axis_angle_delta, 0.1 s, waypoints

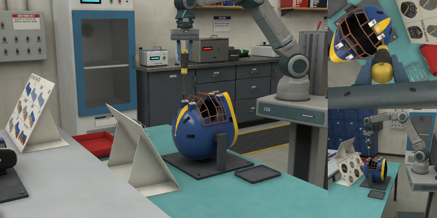R 581 -221 1202, 0 -1 -100, 76 -65 1, 31. Base. Camera 1719 821 1331, -68 -70 -22, -71 70 -1

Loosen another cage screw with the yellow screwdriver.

position: -0.1 0.3 0.1; rotation: 0.02 0.00 -1.00 29.0; gripper: 2.1
base: 0.0 0.0 0.0
